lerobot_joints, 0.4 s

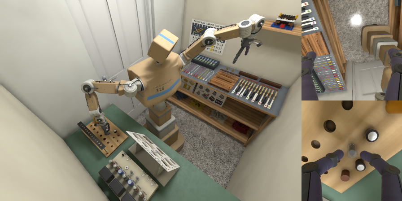R joints 73 135 -140 112 -27 -8 -85, -89 -546 68, 0 0 -100, -78 62 0, 29, tips 0 -23 146, 0 23 146. L joints 148 2 147 45 -44 113 -161, 388 435 622, 0 0 -100, 0 -100 0, 126, tips 0 75 146, 0 -74 147. Torso joints 602. Base. Camera 740 -588 1227, -56 37 -74, 61 79 -7
{"right_j1.pos": 72.7, "right_j2.pos": 134.5, "right_j3.pos": -139.8, "right_j4.pos": 112.3, "right_j5.pos": -27.1, "right_j6.pos": -7.7, "right_j7.pos": -84.6, "right_grip.pos": 23, "right_thumb_x.pos": 0.0, "right_thumb_y.pos": -22.7, "right_thumb_z.pos": 146.2, "right_index_x.pos": 0.0, "right_index_y.pos": 22.8, "right_index_z.pos": 146.5, "left_j1.pos": 148.1, "left_j2.pos": 1.8, "left_j3.pos": 146.9, "left_j4.pos": 44.5, "left_j5.pos": -44.1, "left_j6.pos": 112.7, "left_j7.pos": -161.4, "left_grip.pos": 100, "left_thumb_x.pos": 0.0, "left_thumb_y.pos": 74.6, "left_thumb_z.pos": 146.0, "left_index_x.pos": 0.0, "left_index_y.pos": -74.1, "left_index_z.pos": 146.5, "t1.pos": 602.1, "forward.pos": 0.0, "left.pos": 0.0, "turn_left.pos": 0.0}

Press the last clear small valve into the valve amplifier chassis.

{"right_j1.pos": 74.0, "right_j2.pos": 133.9, "right_j3.pos": -141.4, "right_j4.pos": 111.5, "right_j5.pos": -26.5, "right_j6.pos": -8.2, "right_j7.pos": -84.8, "right_grip.pos": 11, "right_thumb_x.pos": 0.0, "right_thumb_y.pos": -14.7, "right_thumb_z.pos": 146.2, "right_index_x.pos": 0.0, "right_index_y.pos": 14.9, "right_index_z.pos": 146.5, "left_j1.pos": 148.1, "left_j2.pos": 1.8, "left_j3.pos": 146.9, "left_j4.pos": 44.6, "left_j5.pos": -44.1, "left_j6.pos": 112.7, "left_j7.pos": -161.5, "left_grip.pos": 100, "left_thumb_x.pos": 0.0, "left_thumb_y.pos": 74.6, "left_thumb_z.pos": 146.0, "left_index_x.pos": 0.0, "left_index_y.pos": -74.1, "left_index_z.pos": 146.5, "t1.pos": 602.1, "forward.pos": 0.0, "left.pos": 0.0, "turn_left.pos": 0.0}
